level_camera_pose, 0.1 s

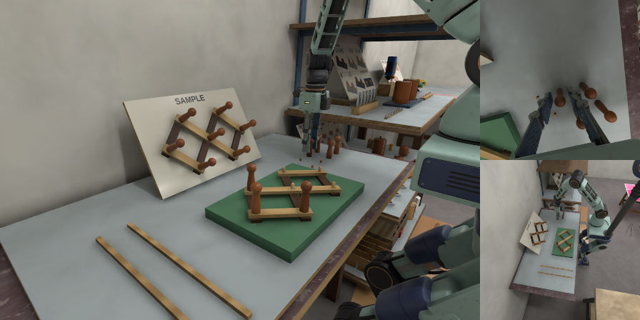R 246 297 925, 1 100 1, 66 -1 75, 38. Base. Camera 1073, 0 36 93, 100 0 0
R561574481501600501566499575038 B500500500

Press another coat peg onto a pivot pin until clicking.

R561576481500600501566499575038
